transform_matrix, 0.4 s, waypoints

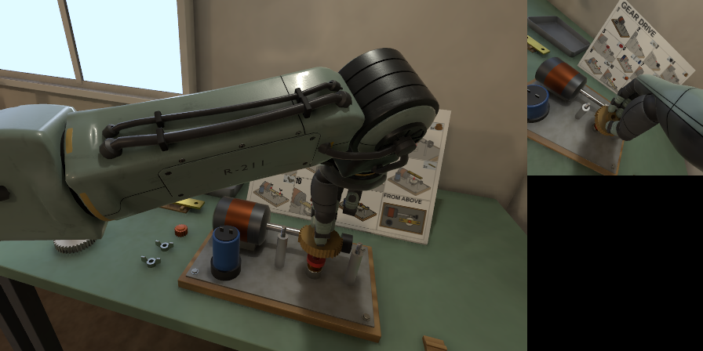R 359 -620 125, 0 0 -100, 96 -26 0, 18, tips 20 38 148, 31 75 150, 8 75 149, -13 49 72. Camera -3 -504 410, 88 -4 -47, -1 -100 7
matrix: 0.264 0.964 -0.001 0.359 0.964 -0.264 -0.003 -0.620 -0.003 0.000 -1.000 0.125; gripper: 0.018; thumb: 0.020 0.038 0.148; index: 0.031 0.075 0.150; middle: 0.008 0.075 0.149; ring: -0.013 0.049 0.072

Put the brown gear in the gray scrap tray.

matrix: 0.263 0.965 -0.002 0.382 0.965 -0.263 -0.001 -0.599 -0.002 -0.001 -1.000 0.167; gripper: 0.003; thumb: 0.021 0.052 0.144; index: 0.030 0.069 0.148; middle: 0.008 0.069 0.147; ring: -0.013 0.050 0.068
